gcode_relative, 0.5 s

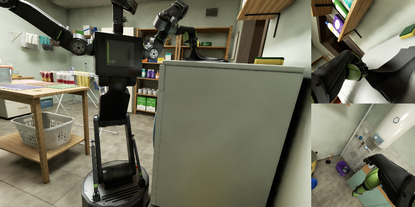R 335 -330 1435, 23 -7 -97, 91 -33 24, 96, tips 15 -12 123, 21 106 124, 4 106 125, -13 107 122, -28 104 102. L 321 356 1258, 6 57 -82, -17 -80 -57, 0, tips 15 -36 126, 23 -50 126, 4 -49 126, -13 -47 122, -28 -49 109. Camera 1027 -208 1135, -87 43 -24, 43 90 6

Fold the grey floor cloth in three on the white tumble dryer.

T1 G91 G1 X0.1 Y-0.6 Z-0.1
T2 G91 G1 X9.9 Y-41.6 Z-14.4
